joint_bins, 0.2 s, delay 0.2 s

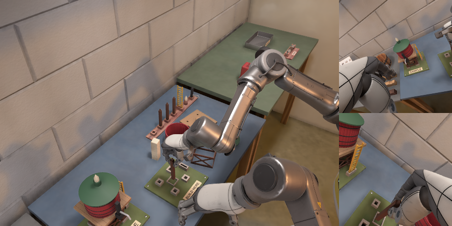R joints 116 32 -103 93 81 -74 108, 717 15 156, 0 0 -100, 93 -36 0, 0, tips 17 40 133, 17 61 134, 7 49 68, -11 47 60. L joints 88 85 -45 124 90 -92 61, 556 302 330, 0 0 -100, -100 0 0, 104, tips 9 10 133, 25 -112 135, 6 -113 135, -11 -113 131. Torso joints 515. Base. Camera 558 683 969, 19 -74 -64, -97 -24 -1

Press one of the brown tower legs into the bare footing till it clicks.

127 126 128 129 126 128 131 0 128 128 128 128 128 128 128 128 128 128 128 128 128 128 128 128 128 128 128 255 128 128 128 128 128 128 128 128 128 128 128 128 128 128 128 128
